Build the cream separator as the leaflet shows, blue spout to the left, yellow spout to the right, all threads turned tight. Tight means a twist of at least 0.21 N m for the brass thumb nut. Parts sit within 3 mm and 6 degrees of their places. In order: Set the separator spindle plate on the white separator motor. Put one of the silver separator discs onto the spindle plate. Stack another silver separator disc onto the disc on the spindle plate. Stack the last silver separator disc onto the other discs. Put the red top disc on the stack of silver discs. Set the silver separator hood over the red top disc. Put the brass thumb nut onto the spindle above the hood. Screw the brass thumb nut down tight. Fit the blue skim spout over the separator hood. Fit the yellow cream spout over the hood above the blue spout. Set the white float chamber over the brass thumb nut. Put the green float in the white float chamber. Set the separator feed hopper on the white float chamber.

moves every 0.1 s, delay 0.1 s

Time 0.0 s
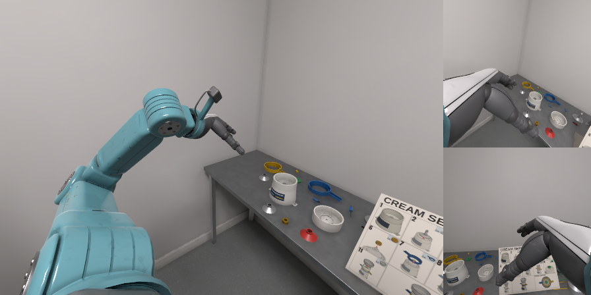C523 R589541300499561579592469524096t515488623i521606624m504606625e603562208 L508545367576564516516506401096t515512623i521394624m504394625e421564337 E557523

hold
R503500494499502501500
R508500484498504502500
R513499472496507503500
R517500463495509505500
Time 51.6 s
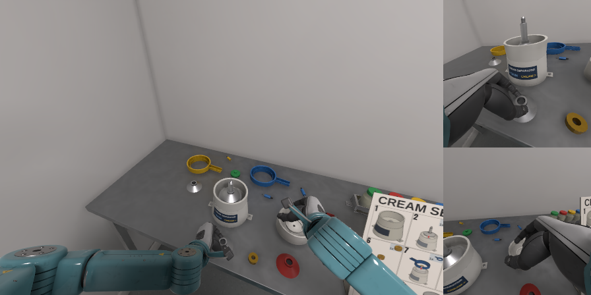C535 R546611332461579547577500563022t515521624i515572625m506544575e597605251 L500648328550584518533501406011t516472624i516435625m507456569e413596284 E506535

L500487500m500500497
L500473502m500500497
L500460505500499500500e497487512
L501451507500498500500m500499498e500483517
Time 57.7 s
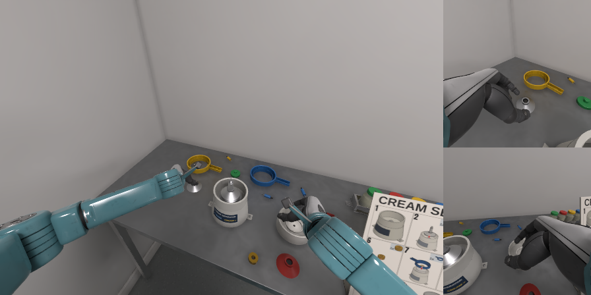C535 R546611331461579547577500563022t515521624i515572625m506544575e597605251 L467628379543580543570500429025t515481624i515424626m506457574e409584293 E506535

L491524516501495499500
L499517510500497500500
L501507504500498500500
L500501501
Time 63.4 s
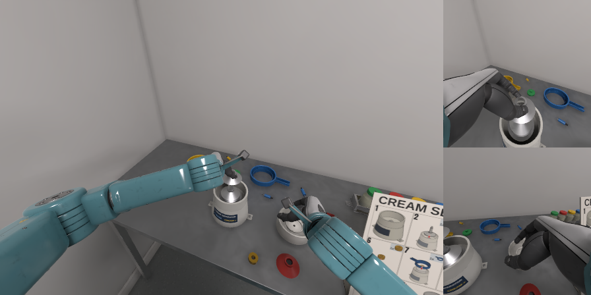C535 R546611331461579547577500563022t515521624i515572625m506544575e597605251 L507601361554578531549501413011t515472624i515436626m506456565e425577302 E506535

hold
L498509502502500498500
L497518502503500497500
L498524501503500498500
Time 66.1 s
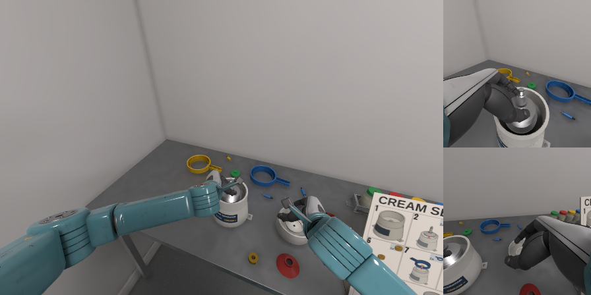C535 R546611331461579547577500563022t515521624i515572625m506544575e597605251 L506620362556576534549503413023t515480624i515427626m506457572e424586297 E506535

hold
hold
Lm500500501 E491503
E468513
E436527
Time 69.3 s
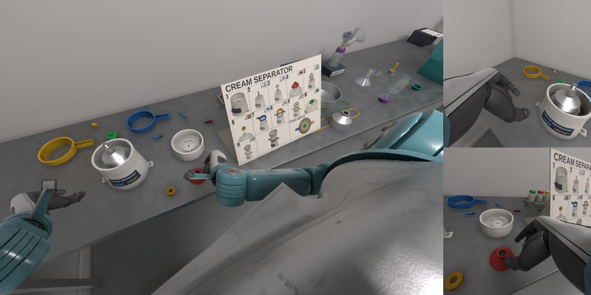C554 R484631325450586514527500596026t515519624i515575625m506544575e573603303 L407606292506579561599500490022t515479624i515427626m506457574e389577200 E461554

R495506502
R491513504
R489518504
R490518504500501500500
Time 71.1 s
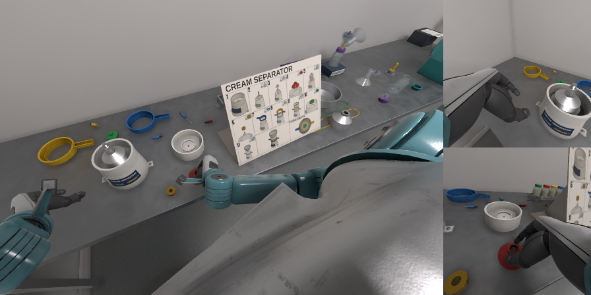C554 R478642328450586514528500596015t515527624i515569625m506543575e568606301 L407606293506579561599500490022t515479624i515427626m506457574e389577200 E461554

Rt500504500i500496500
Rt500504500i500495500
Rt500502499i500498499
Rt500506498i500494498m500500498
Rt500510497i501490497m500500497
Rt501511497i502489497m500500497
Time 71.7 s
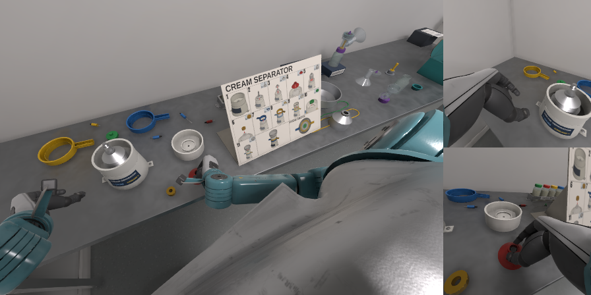C554 R478642328450586514528500596010t515529624i515566625m506544574e568606301 L407606293506579561599500490022t515479624i515427626m506457574e389577200 E461554

Rt501511497m500500497
Rm500500497
Rm500500497
Rm500500497
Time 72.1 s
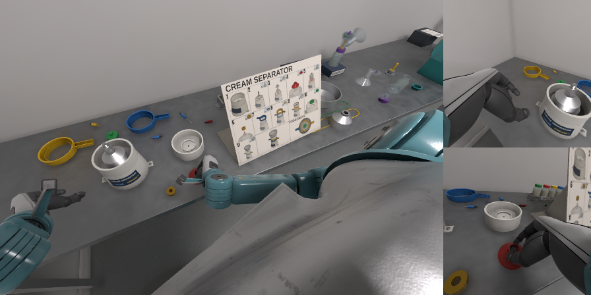C554 R478642328450586514528500596009t515530624i516565625m506544570e568606301 L407606293506579561599500490022t515479624i515427626m506457574e389577200 E461554

R499493500
R498482500m500500497e496498507
R492470501500497500500
R482462503500492500500m500500497
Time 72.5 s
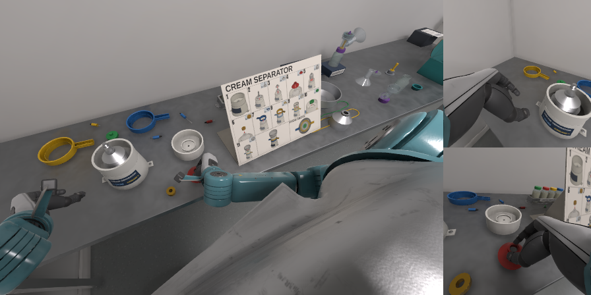C554 R477637328450586514527500596009t515530624i516565625m506544566e567605302 L407606293506579561599500490022t515479624i515427626m506457574e389577200 E461554

R474459503500489500500
R469459504500488500500e471495522
R466460504500487500500m500501498e467492523
R464462504500487500500e465491521 L500500500
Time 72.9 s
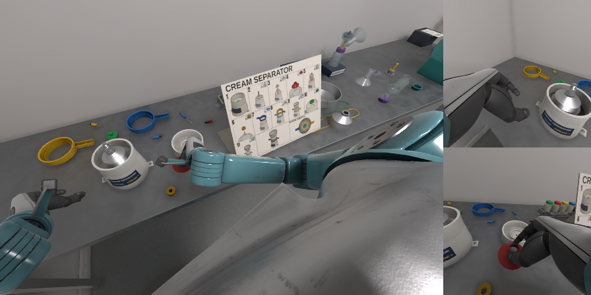C554 R466619329449586506511500599009t515530624i516565625m506544564e558604309 L407606293506579561599500490022t515479624i515427626m506457574e389577200 E461554

R463464504500487500500
R460466504500487500500
R458469504500487500500
R456472504500487501500
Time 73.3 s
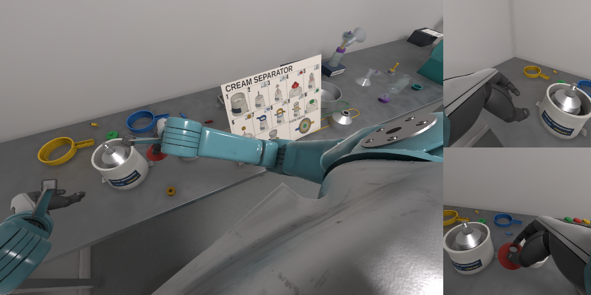C554 R449604329449586495492500600010t515530624i516565625m506545563e541599317 L407606292506579561599500490022t515479624i515427626m506457574e389577200 E461554

R454476505500487501500
R452480505500487500500e464479510
R452486505500487500500e466479508
R454492505500488501500e470481503
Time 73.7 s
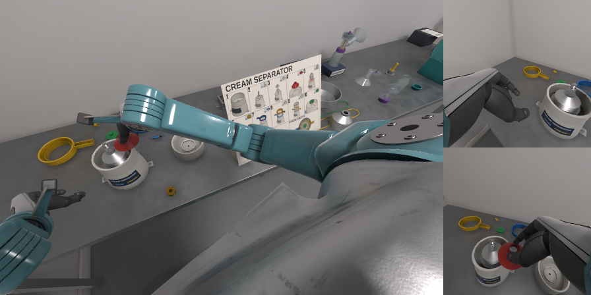C554 R429595331451586485472501596010t515530624i516565625m506545563e524591321 L407606293506579561599500490022t515479624i515427626m506457574e389577200 E461554

R461499504500490501500e476486500
R471505503500493501500
R483508502500496501500
R493505501
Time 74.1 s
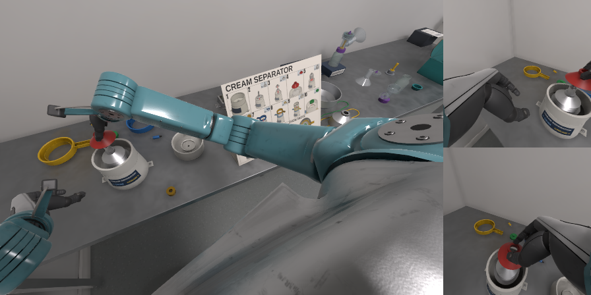C554 R414594332453586479459501591010t515530624i516565625m506545563e514585322 L407606292506579561599500490022t515479624i515427626m506457574e389577200 E461554

hold
hold
hold
hold
R501511499501500500500
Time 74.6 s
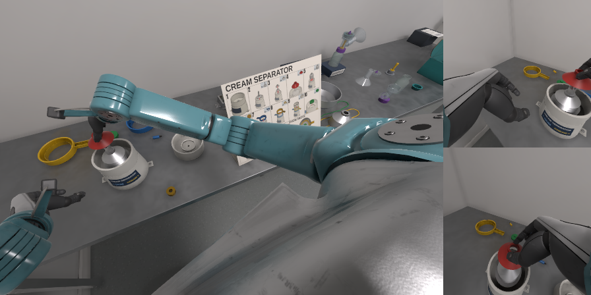C554 R413595332453586478459500591010t515530624i516565625m506545563e513585321 L407606292506579561599500490022t515479624i515427626m506457574e389577200 E461554

R501521498t502511497
R500527498501500500500
R500527500
R501523500
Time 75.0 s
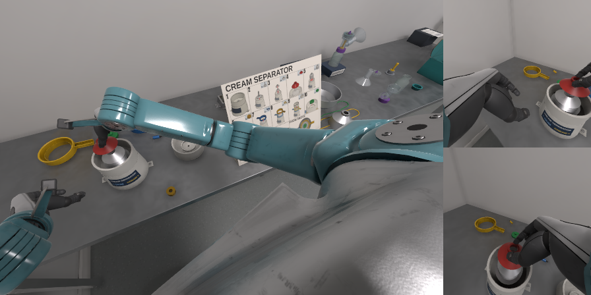C554 R413602331453586479459499591010t516530624i516565625m506545563e515588319 L407606292506579561599500490022t515479624i515427626m506457574e389577200 E461554

R501517500
R500511500
R500507500
R500503500
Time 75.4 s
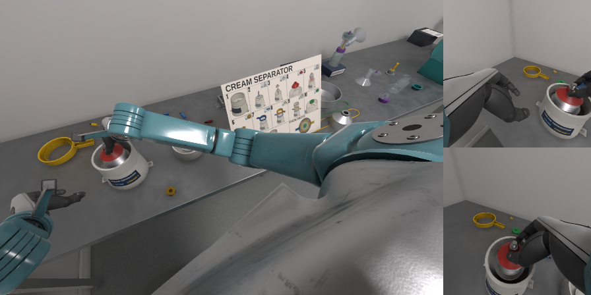C554 R413610331453586480459499591010t516530624i516565625m506545563e517591318 L407606292506579561599500490022t515479624i515427626m506457574e389577200 E461554

hold
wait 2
Rt500508498i500492498
Rt500503499i500497499
Rt500499500i500501500
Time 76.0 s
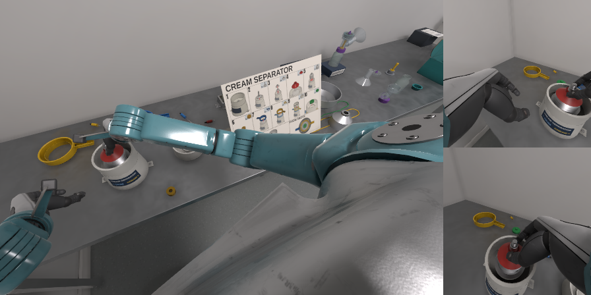C554 R413611331453586480459499591010t516530624i516565625m506545563e517591317 L407606292506579561599500490022t515479624i515427626m506457574e389577200 E461554

Rt500499500i501501500
Rt500498500i500502500
Rt500498500i500502500
Rt500493500i500506500m500500502
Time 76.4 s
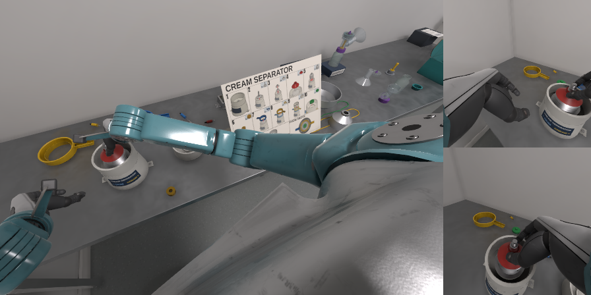C554 R413611331453586480459499591013t516528624i516568625m506545563e517591317 L407606292506579561599500490022t515479624i515427626m506457574e389577200 E461554

Ri500505500m500499506
Rt499495500i499503500m500498507
Rm500499507
Rm500500506
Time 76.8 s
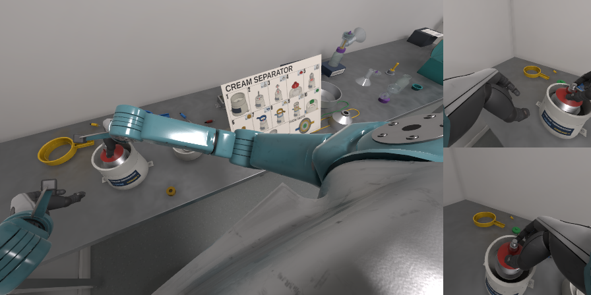C554 R413611331453586480459499591021t516522624i516573625m506543569e517591317 L407606292506579561599500490022t515479624i515427626m506457574e389577200 E461554

hold
Rt500499500
hold
Rm500500501
R501498500
R506489502
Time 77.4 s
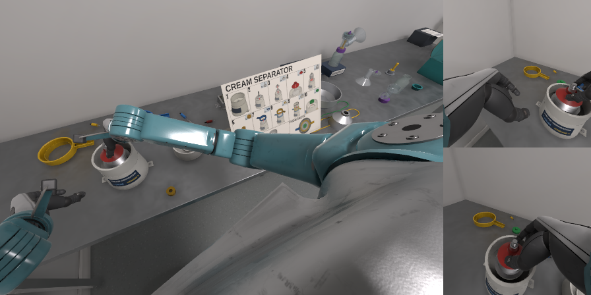C554 R413611331453586480459499591022t515521624i515573625m506543574e517591317 L407606292506579561599500490022t515479624i515427626m506457574e389577200 E461554

R514478505t500496500i500504500e508494512
R524469506t500495500i500505500e515492516
R533464506
R538463505
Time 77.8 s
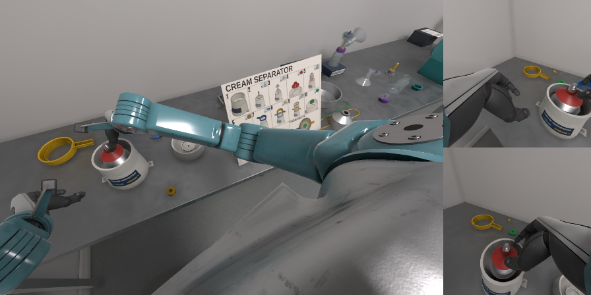C554 R419603333453586480459499591027t515518624i515576625m506543574e521589322 L407606292506579561599500490022t515479624i515427626m506457574e389577200 E461554

R541465504
R543467504
R545470505
R547474507
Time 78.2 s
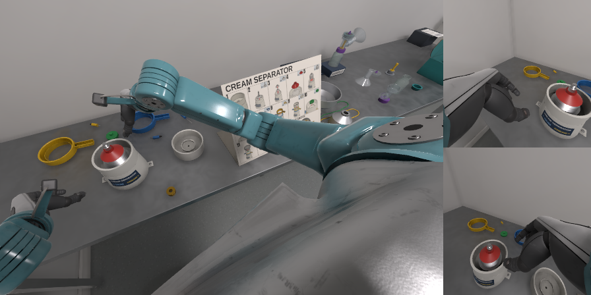C554 R436587335452586480459499591029t515516624i515578625m506543574e531587328 L407606293506579561599500490022t515479624i515427626m506457574e389577200 E461554

R549478508e536491513
R551482509e541490510
R552485511
R552490512
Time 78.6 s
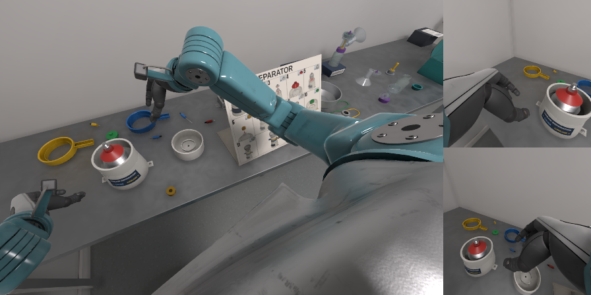C554 R457577339453586480459499591029t515516624i515578625m506543574e546584333 L407606292506579561599500490022t515479624i515427626m506457574e389577200 E461554

R552494513
R553498515
R553501516
R552503516
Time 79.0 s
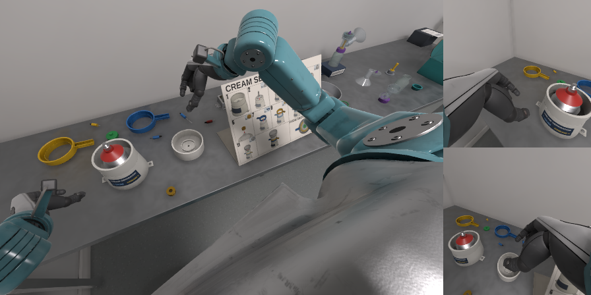C554 R480574345452586480459499591029t515516624i515578625m506543574e570580331 L407606292506579561599500490022t515479624i515427626m506457574e389577200 E461554

R551505516e546497471
R550508517e534507467
R551510517e524513465 L500500500
R551511517500501499500e516515466
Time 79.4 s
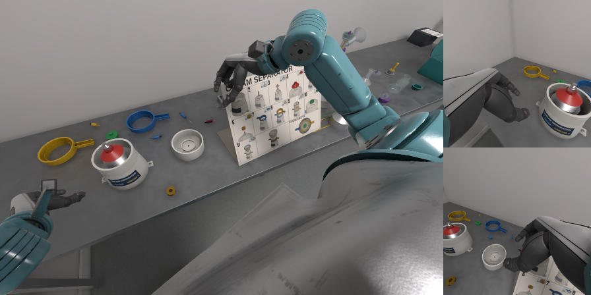C554 R502576352452586480459499591029t515516624i515578625m506543574e591579319 L407606292507579561599500490022t515479624i515427626m506457574e389577200 E461554

R550512516500503499500
R547512515500510499500
R544513514500516498500
R543513513500519497500
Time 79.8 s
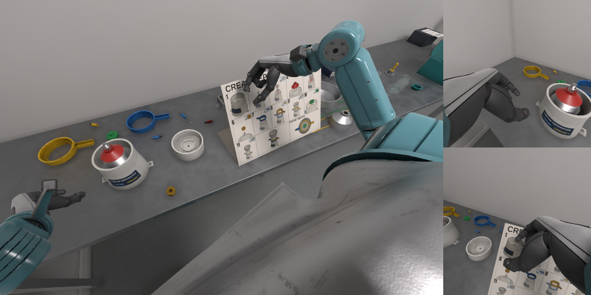C554 R523581359451586483465499594029t515516624i515578625m506543574e596586305 L407606293506579561599500490022t515479624i515427626m506457574e389577200 E461554

R542513512500519498500
R542513511500519498500
R542513511500519498500
R542513511500519499500
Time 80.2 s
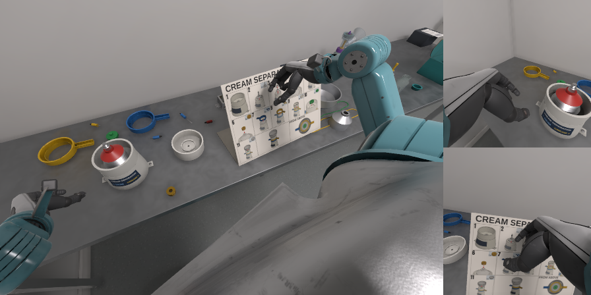C554 R541586365451587497491499600029t515516624i515578625m506543574e598590295 L407606292506579561599500490022t515479624i515427626m506457574e389577200 E461554

R542514511500519499500
R542514511500519499500
R542514510500519500500
R542514509500519500500
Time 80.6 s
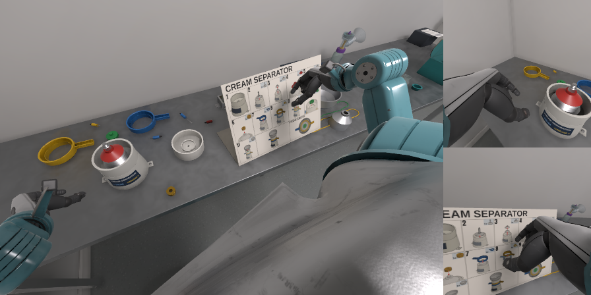C554 R559592371453588510519499598029t515516624i515578625m506543574e597594287 L407606292506579561599500490022t515479624i515427626m506457574e389577200 E461554

R542513509500519500500
R541513508500519500500
R541514508501519501500
R542514507501519501500
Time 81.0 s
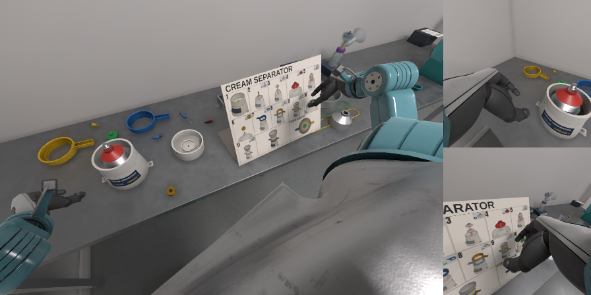C554 R578598376457587523546500589029t515516624i515578625m506543574e595596282 L407606292506579561599500490022t515479624i515427626m506457574e389577200 E461554

R542514507501519501500
R542514506502519501500
R541514506502519502500
R541514506502519502500
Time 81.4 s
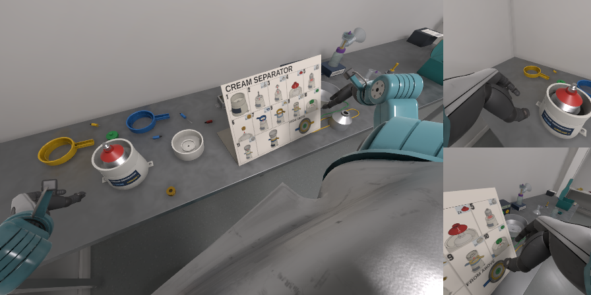C554 R596604379463586536569500572029t515516624i515578625m506543574e592599280 L407606292506579561599500490022t515479624i515427626m506457574e389577200 E461554

R541515506503518501500
R540516505503518501500
R540516505503519501500e495503507
R539517507504519501500
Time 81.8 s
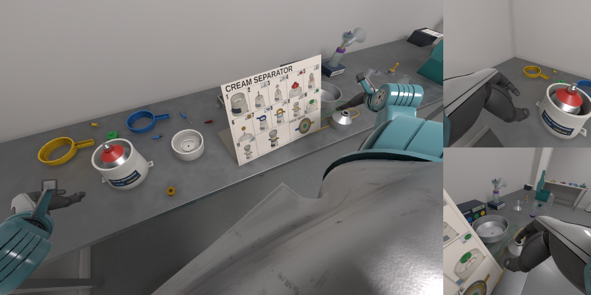C554 R614611382472583548586500551029t515516624i515578625m506543574e589601282 L407606293506579561599500490022t515479624i515427626m506457574e389577200 E461554

R536518508504517501500
R527517508503513501500
R518515508502509500500
R509510506501505499500
